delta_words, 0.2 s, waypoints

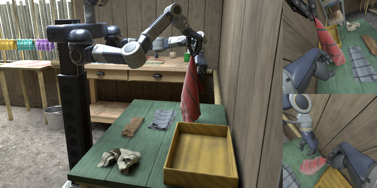R 260 187 1245, -1 100 5, 100 0 8, 0, tips 16 44 124, 21 55 127, 5 50 126, -13 47 122, -28 49 109. L 287 333 1351, -24 97 4, -4 -5 100, 26, tips 15 -26 124, 21 -67 126, 4 -67 125, -12 -68 122, -28 -69 109. Base. Camera 580, -1 30 95, 100 2 0

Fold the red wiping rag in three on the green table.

R down 1 near 1t501525488i499481493m499492496r500501500l500500500 L up 1 away 23 tipnear 3 ccw 7 tipleft 3 open 1t500500500i500499500m500500501r500499500l500501500 B500499500
